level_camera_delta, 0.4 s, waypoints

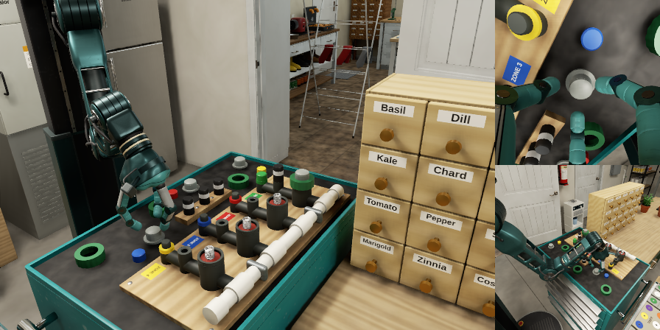R -220 460 721, 0 100 -1, -82 1 57, 48, tips 0 -32 152, 28 16 153, -28 16 152. Base. Camera 504, -2 42 91, 100 4 0

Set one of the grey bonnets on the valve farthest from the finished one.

R495506505500500500501t500500500i500500500m500500500 B500500500
